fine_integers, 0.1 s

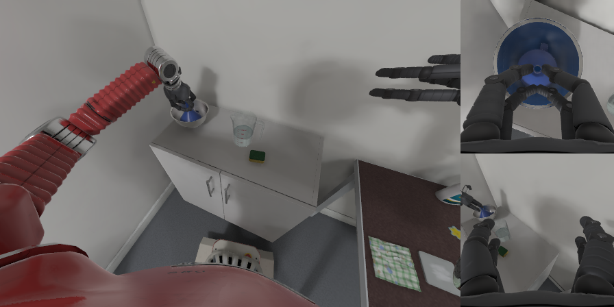R 507 -284 383, 80 49 -35, 53 -85 3, 126, tips 18 -74 147, 18 74 147, -18 74 147, -18 -74 147. L 661 325 122, 42 6 -91, 13 -99 0, 10, tips 18 13 146, 18 -13 146, -18 -6 144, -18 6 144. Camera 119 15 535, 60 12 -79, 19 -98 0
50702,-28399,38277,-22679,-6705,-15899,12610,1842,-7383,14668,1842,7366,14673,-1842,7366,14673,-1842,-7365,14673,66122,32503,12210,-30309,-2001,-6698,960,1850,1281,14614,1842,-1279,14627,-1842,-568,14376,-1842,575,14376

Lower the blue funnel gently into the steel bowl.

50712,-28412,38263,-22678,-6704,-15901,12610,1842,-7381,14669,1842,7362,14675,-1842,7362,14675,-1842,-7362,14675,66163,32500,11799,-30312,-1994,-6700,0,1850,138,14113,1842,327,13968,-1842,419,13889,-1842,-414,13889
